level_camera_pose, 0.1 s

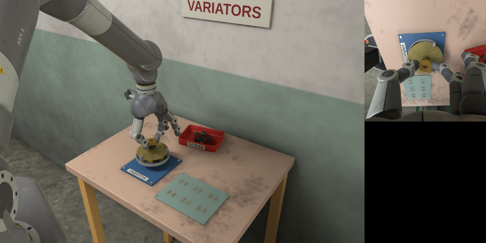R -118 562 856, 0 100 0, 69 0 73, 26, tips 0 -26 175, 30 96 176, 0 24 177, -30 95 176. Camera 665, -1 50 87, 100 3 0
R471640464500600500569500573026t500500500i500500500m500500500r500500500

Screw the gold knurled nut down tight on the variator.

R471640464500600500594500534011t500528488m500457478
